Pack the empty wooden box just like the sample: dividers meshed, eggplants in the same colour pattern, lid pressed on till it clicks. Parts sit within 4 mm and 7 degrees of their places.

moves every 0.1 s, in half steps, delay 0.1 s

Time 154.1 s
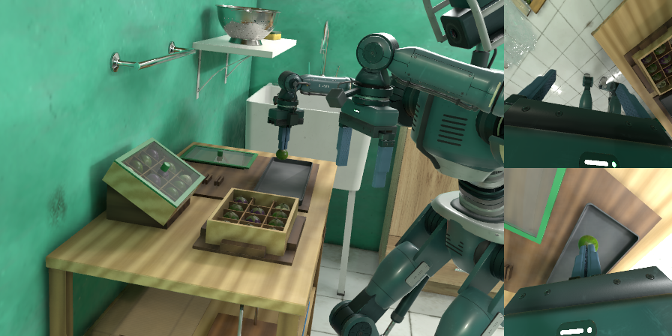C516 R533610693500600500583500556002e604559716 L555565493499600500460500592110e623526466

R483488388e425478490
R484488386e417470484
R483488388e414468479
R483488388500500500500e408466471
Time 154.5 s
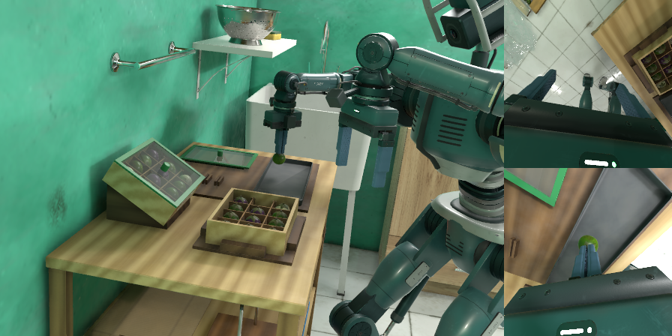C516 R530608673500600500583500556002e589554714 L555565493499600500460500592110e623526466

R483488388e404460461
R484490389e406458451
R483488388
R483488388
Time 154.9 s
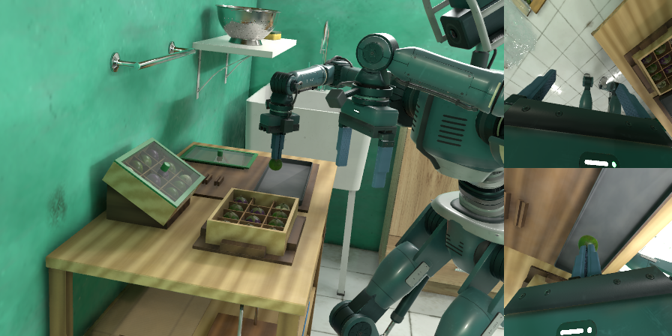C516 R526605646500600501583499556002e569546706 L555565493499600500460500592110e623526466

R483490388
R483488388
R484490386e427468407
R484490386e436468401
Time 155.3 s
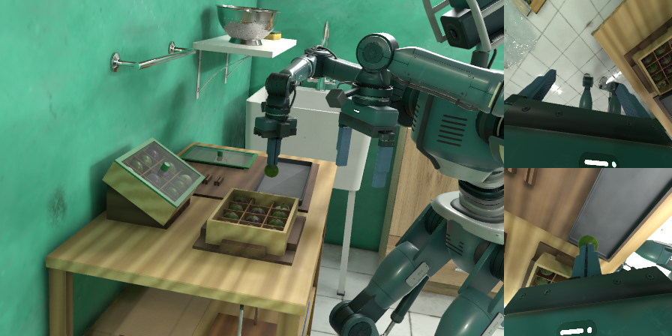C516 R522602622500600501583499556002e550538690 L555565493499600500460500592110e623526466

R483494388
R484500389
R485516402
R487532419
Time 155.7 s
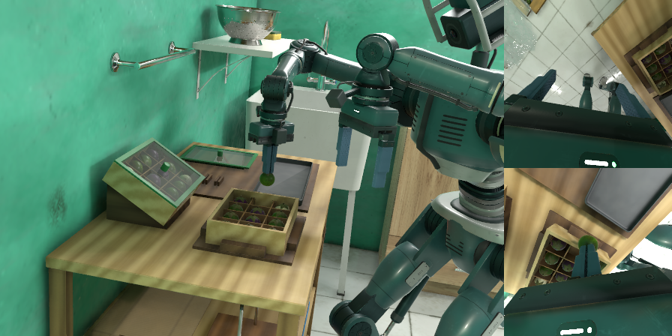C516 R519601601500600501583499556002e538533669 L555565493499600500460500592110e623526466

R492548453
R498558483
R499552501
R500538503
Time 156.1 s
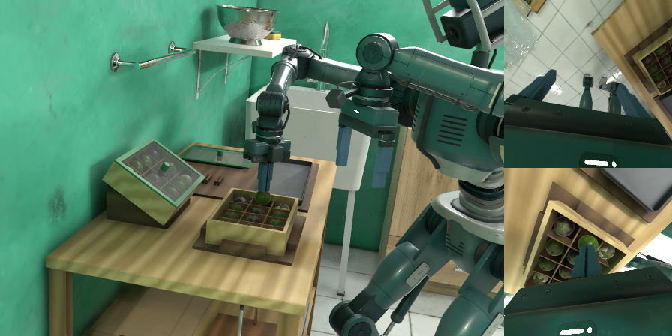C516 R517610587500600500583499556002e533537657 L555565493499600500460500592110e623526466

R500520500
hold
hold
hold
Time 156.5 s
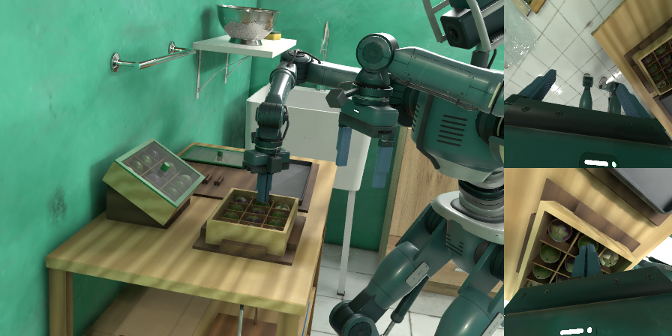C516 R517616587500600500583500556002e533540657 L555565493499600500460500592110e623526466

R499500501500500500512
hold
hold
hold
R500488503e501486499
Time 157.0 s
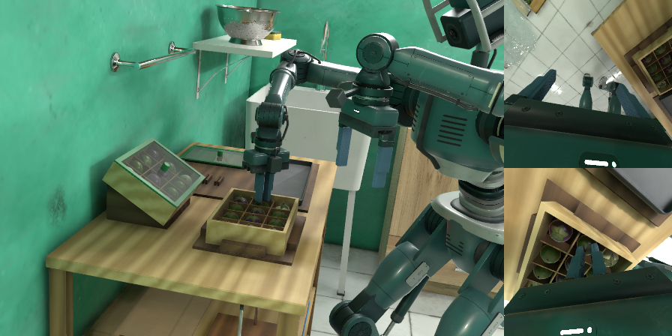C516 R516616587500600500583500556014e533540657 L555565493499600500460500592110e623526466

R500466506
R493456525500504500500
R482464563500510500500
R475480591500516500500
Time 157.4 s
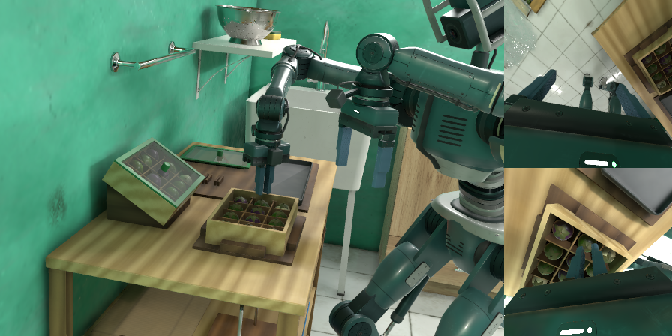C516 R516610590500600500583500555014e534536659 L555565493499600500460500592110e623526466

R472492605500520500500
R471498606500520500500
R469502608500520500500
R471504609503520500500e543508569
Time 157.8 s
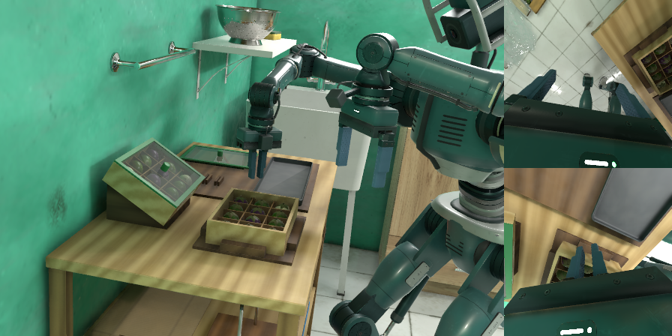C516 R511607610500600499590500544014e541537677 L555565493499600500460500592110e623526466

R469504608503520500500e543506561
R469502608500520500500
R469504608500520500500
R466504608501522501500
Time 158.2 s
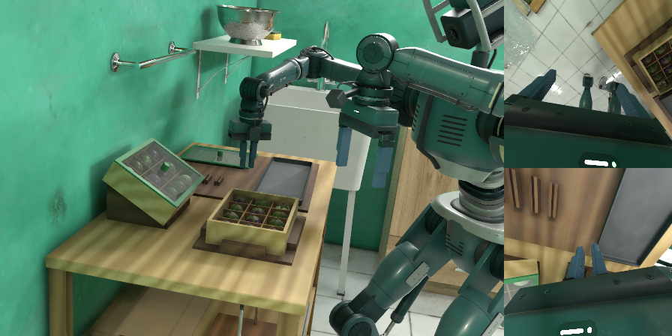C516 R505608630500600500595500532014e550540690 L555565493499600500460500592110e623526466

R468508606503522500500
R467508605500520500500
R467508605500520500500
R466508608500520500500
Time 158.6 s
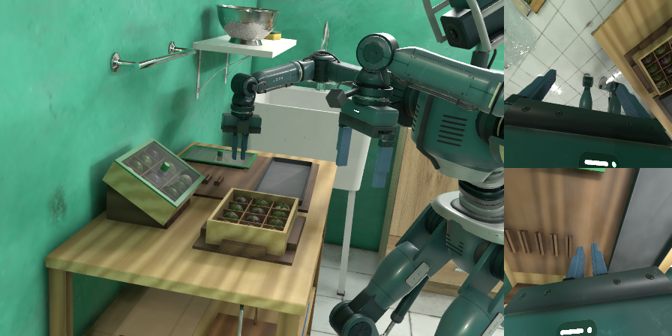C516 R498609655500600500599500515014e558543698 L555565493499600500460500592110e623526466

R468506606501520501500
R467506605501520501500e510498505
R467508605503520500500
R467506602501520501500
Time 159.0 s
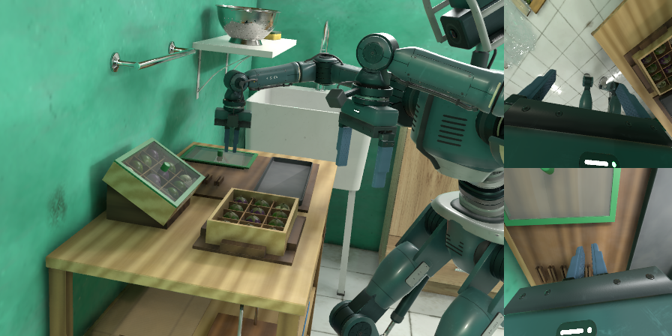C516 R491611678500600499600500500014e561544701 L555565493499600500460500592110e623526466

R470508594501518501500
R473506583501516501500
R479504569500512500500
R482504555500508500500
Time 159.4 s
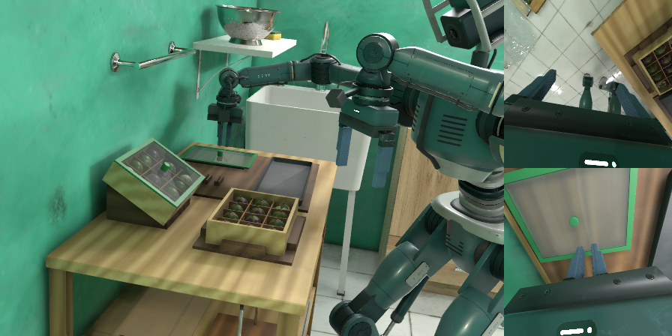C516 R485613698500600500599500487014e559545699 L555565493499600500460500592110e623526466

R486504543
R491502525
hold
R499500501
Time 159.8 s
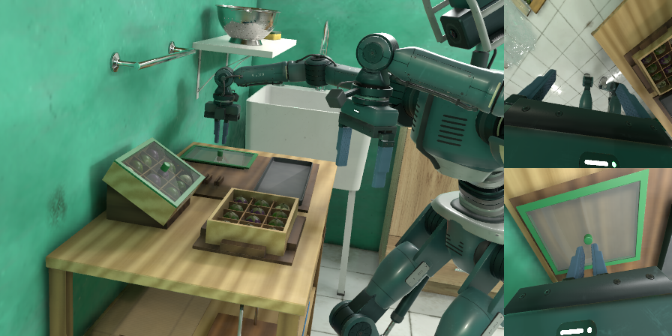C516 R482613707500600499599500483014e555545696 L555565493499600500460500592110e623526466

hold
hold
R501516501501500501526
R506532503
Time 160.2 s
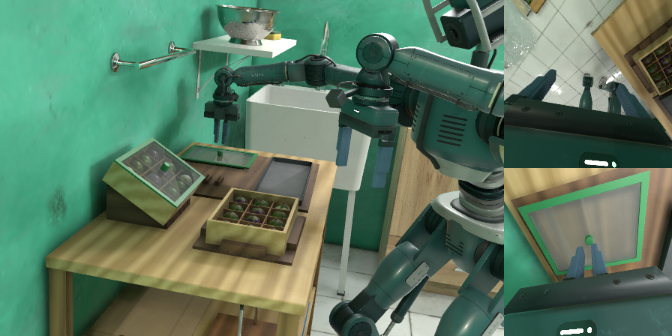C516 R482614708500600500599500483014e555545696 L555565493499600500460500592110e623526466

R506542503
R503540503
R500532500
R500524500
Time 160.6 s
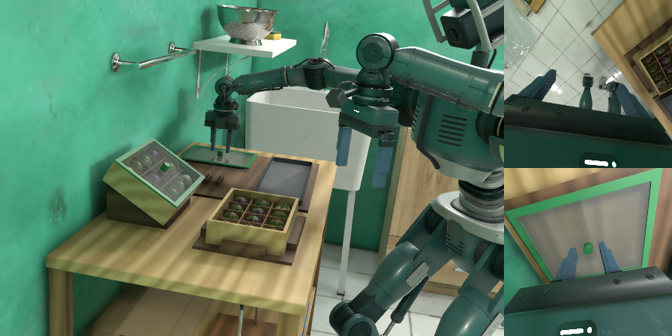C516 R483622709499600500599501483040e554548696 L555565493499600500460500592110e623526466

R500514500
hold
hold
hold
R500498500500500500460
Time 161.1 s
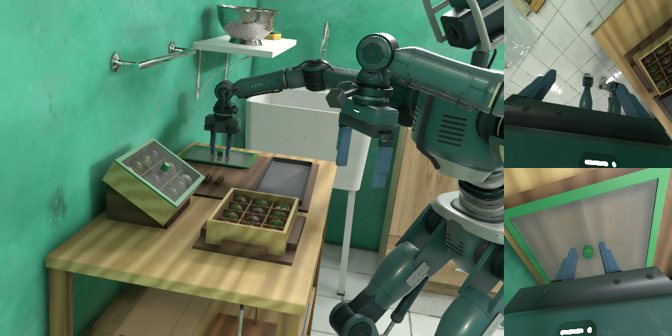C516 R483624708499600500599501483040e554549695 L555565493499600500460500592110e623526466

hold
hold
hold
hold
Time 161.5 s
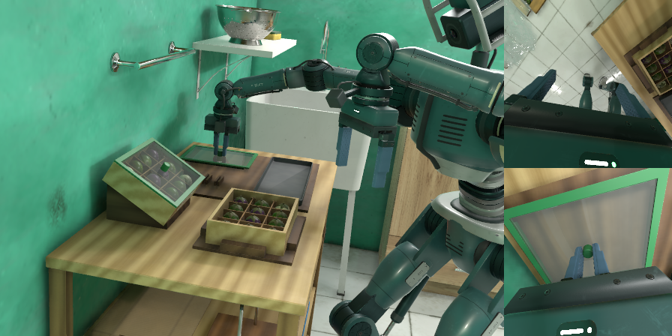C516 R483624708499600500599501484018e554549695 L555565493499600500460500592110e623526466

hold
R500488500
R500464500
R506442492
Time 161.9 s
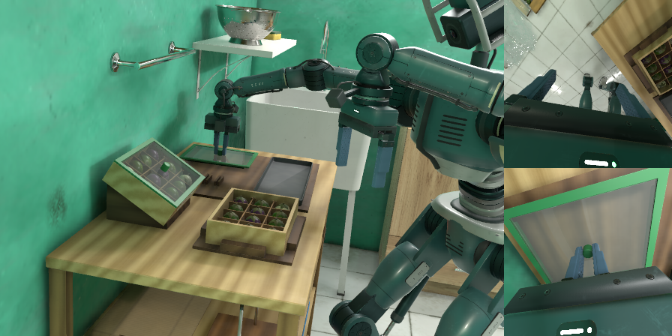C516 R483623708499600500599501484017e554549695 L555565493499600500460500592110e623526466

R517430474500496500500
R527440453499488499500
R536464436499474499500
R544486427499466499500
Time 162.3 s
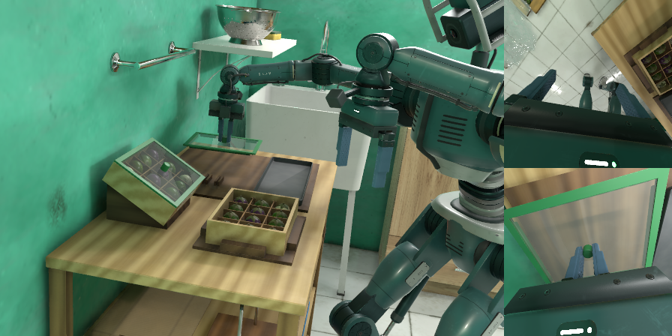C516 R487610702499600500599501490017e560545700 L555565493499600500460500592110e623526466

R547494424499462499500
R547492424499462499500
R544492424499462499500
R545492422499462499500
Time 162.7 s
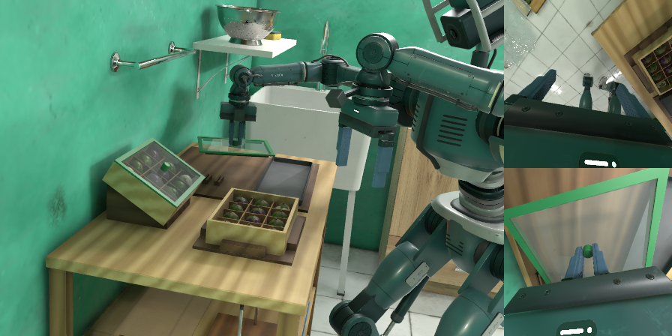C516 R496608685499600500599501517017e567546705 L555565493499600500460500592110e623526466

R547494424499462499500
R547494424499462499500
R544494424499462499500
R542494422500462497500
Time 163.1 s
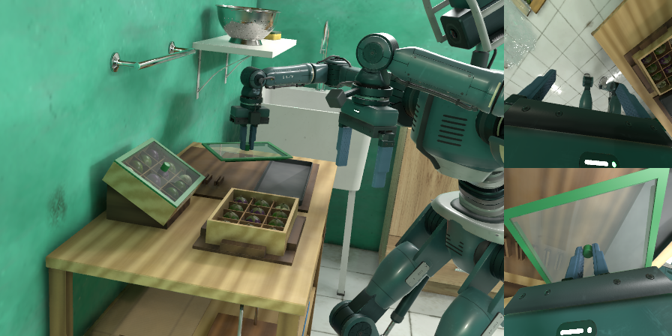C516 R506606670499600500590501543017e570547707 L555565493499600500460500592110e623526466

R540494419500462497500
R536492418499462499500e478486485
R533494418499464499500e472480482 Le503496500
R528496416500464500500
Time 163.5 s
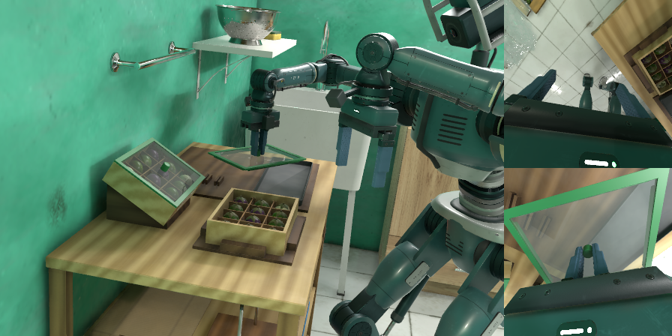C516 R513605653500600500575500567017e567546705 L555565493499600500460500592110e623526466

R523496416500462500500
R519496414499462499500
R514496413499462499500
R510496411500464500500
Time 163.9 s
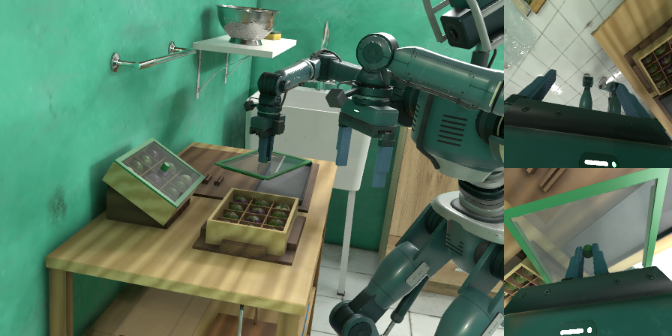C516 R518605637501600500557499582017e558541698 L555565493499600500460500592110e624526466

R503498410499462501500e447476440
R499500411497462500500e447480432
R495500412499462499500e450482429
R493500408500472500500e452486422
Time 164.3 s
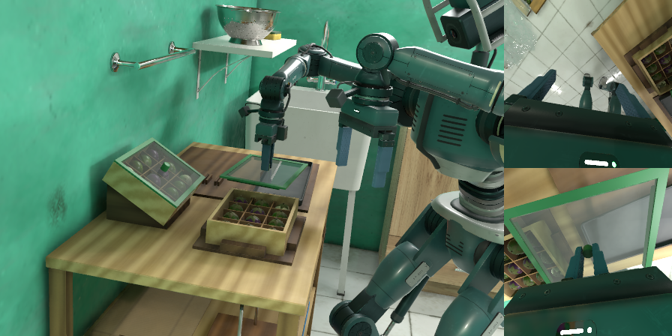C516 R518604618500600500532500595017e547537686 L555565493499600500460500592110e624526466

R490498398499486501500e452488408
R487500392e457490401
R487500392
R488500393
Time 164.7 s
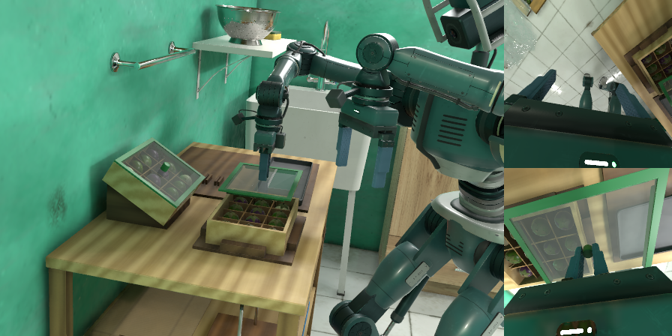C516 R516604594501600500519499598017e537534667 L555565493499600500460500592110e624526466

R489500403
R489500415
R491500429
R494500443
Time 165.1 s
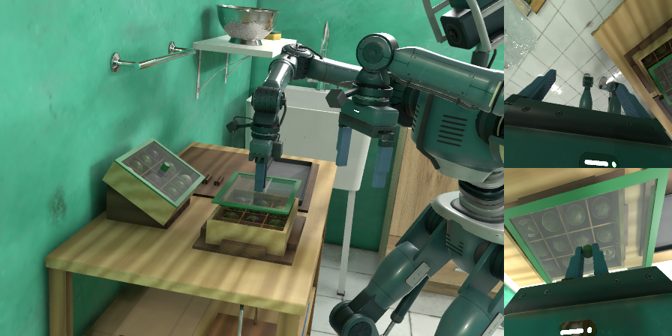C516 R513604575501600500519500598017e532535647 L555565493499600500460500592110e624526466

R496500457
R497500473
R499498487
hold
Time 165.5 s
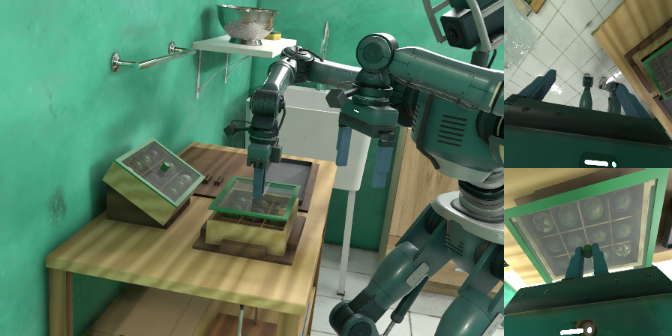C516 R513605567501600500519500598017e531536638 L555565493499600500460500592110e624526466

R500498500
hold
R500508500500498500500
R500524500499498501500
R500528500498498504500
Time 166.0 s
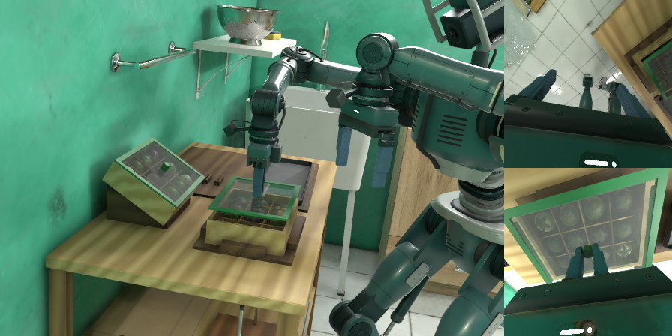C516 R512605567500600500519500598017e531536637 L555565493499600500460500592110e624526466

hold
R501504501
R501500501
hold
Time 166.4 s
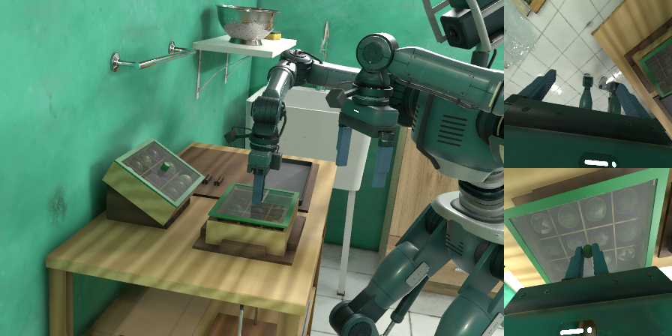C516 R512609567498600499518501598017e531538638 L555565493499600500460500592110e624526466

R500502500
R500506500
R500510500
R500512500
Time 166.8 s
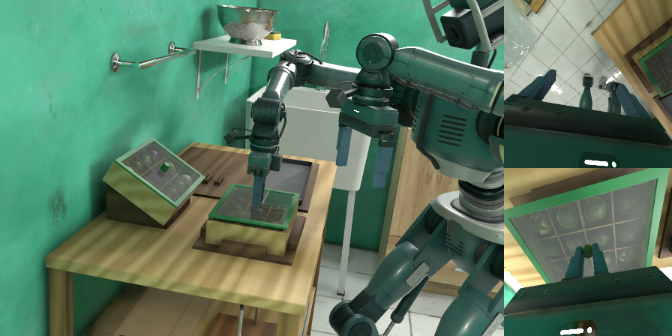C516 R513610567498600499518501598017e531538638 L555565493499600500460500592110e624526466

R500512500
R500512500500500500500e500500497
R500514500e500500497
R500518500
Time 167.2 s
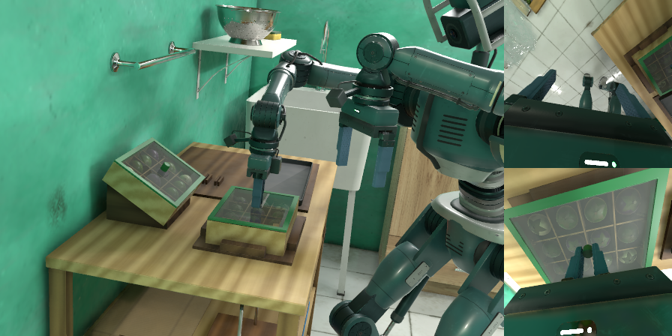C516 R512611567498600499518501598017e531539637 L555565493499600500460500592110e624526466

R500522500
R500528500
R501528501
R500502500
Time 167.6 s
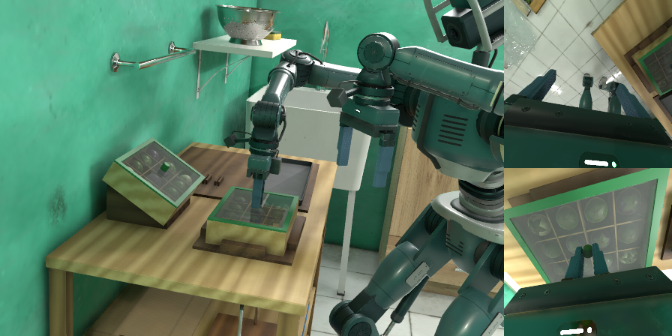C516 R512611567498600499518501598017e531539637 L556565493499600500460500592110e624526466

hold
hold
hold
hold
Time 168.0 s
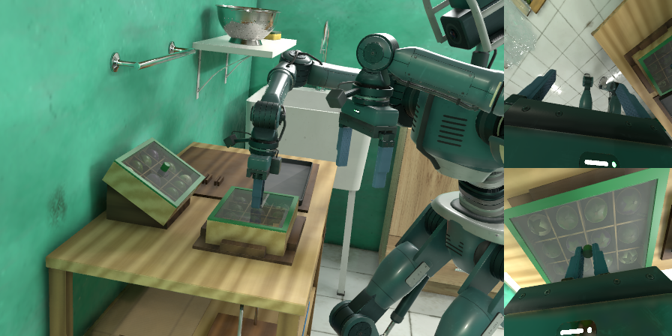C516 R512611567498600499518501598017e531539637 L555565493499600500460500592110e624526466

hold
R500498500
R500494500
hold
hold
R500498500
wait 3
R500500500500500500527
hold
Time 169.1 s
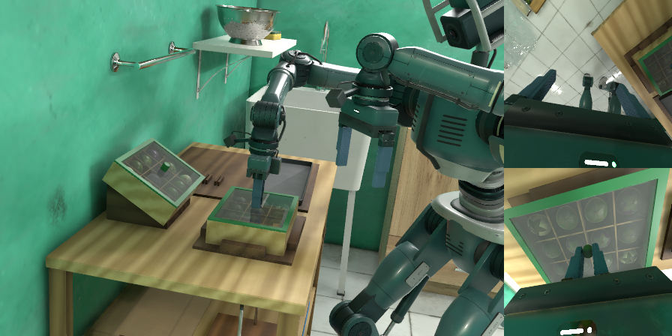C516 R512611567498600499518501598017e531539637 L555565493499600500460500592110e624526466

hold
hold
hold
hold
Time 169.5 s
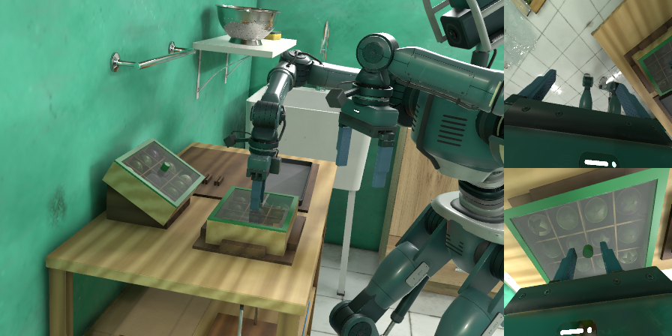C516 R512611567498600499518501598044e531538637 L555565493499600500460500592110e624526466

R501498501
R501482501
R500462500
R504446499
R511440498
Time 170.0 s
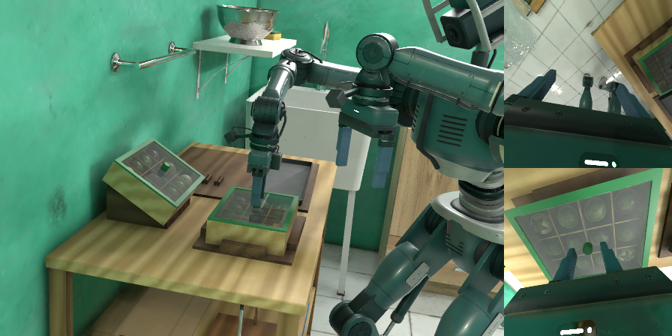C516 R512607567498600499518501598044e531537638 L555565493499600500460500592110e624526466

R520444498
R528454495
R528468495
R523474495
